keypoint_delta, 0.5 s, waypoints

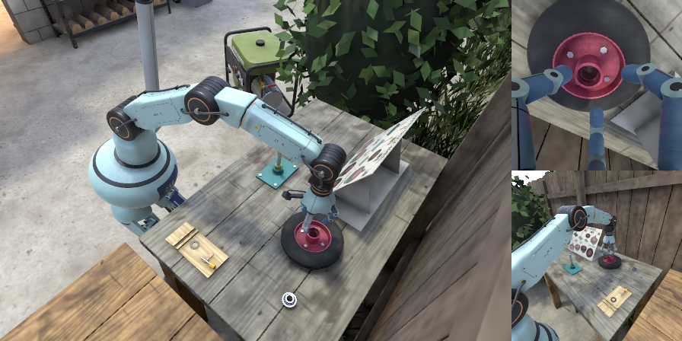R 188 805 536, 0 100 0, 53 0 85, 60, tips 0 -38 146, 33 19 147, -33 19 146. Base. Camera 1769, 1 74 67, 100 -2 0

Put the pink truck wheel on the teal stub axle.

R505525486503499502497501494t500500500i500500500m500500500
